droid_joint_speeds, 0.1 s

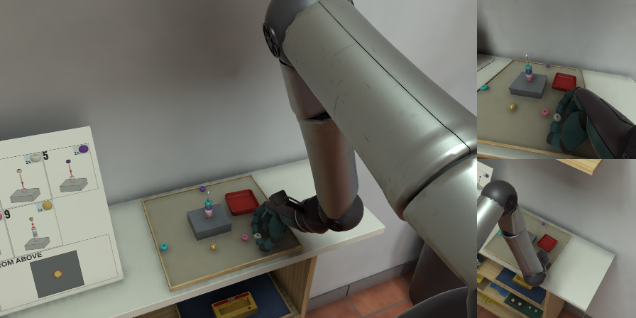R joints 12 76 -20 101 -43 -55 67, 527 -127 5, 18 46 -87, 93 -37 0, 10, tips 18 29 107, 18 63 108, 7 44 63, -10 43 56, -22 42 51. Torso joints 810. Camera 70 244 630, 67 -47 -57, -56 -83 2

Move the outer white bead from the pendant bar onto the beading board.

[0.00, 0.00, 0.00, 0.00, 0.00, 0.00, 0.00, 0.83, 0.000, 0.000, 0.000, 0.000, 0.000, 0.000, 0.000, -0.007, 0.015, 0.000, -0.003, 0.019, 0.005, -0.003, 0.013, 0.000]
